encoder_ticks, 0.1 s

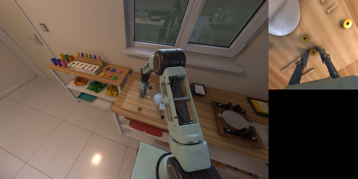R joints -27 55 1 83 -1 42 -41, 540 264 32, 0 0 -100, -93 36 0, 41. Torso joints 396. Base. Camera -6 161 730, 62 22 -75, 33 -94 0
1743,2676,2059,2989,2033,2530,1583,41,396,0,0,2048

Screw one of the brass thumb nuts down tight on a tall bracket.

1743,2676,2059,2989,2033,2530,1583,21,396,0,0,2048
